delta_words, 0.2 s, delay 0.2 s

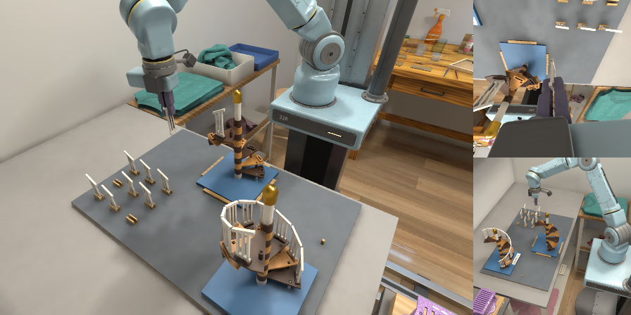R -159 302 544, 2 100 0, -94 2 33, 3. Base. Camera 566, -1 64 77, 100 1 0

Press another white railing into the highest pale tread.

R right 64 up 9 near 2 ccw 29 close 3
